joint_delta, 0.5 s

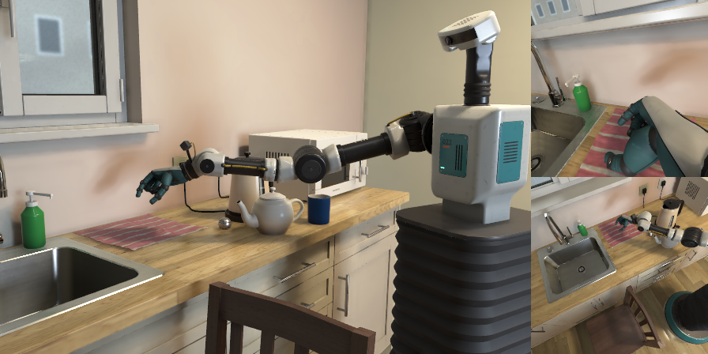R joints 66 30 29 10 -32 52, 722 -598 1046, 69 17 -70, 41 -89 19, 31, tips 15 15 124, 15 78 125, 6 44 74, -10 40 66, -22 39 60. Torso joints 362. Camera 1112 844 1360, -48 -86 -17, -87 49 1

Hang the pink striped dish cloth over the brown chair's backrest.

R521479481293319729500t499500500i500501500m500500499r500500500l500500500
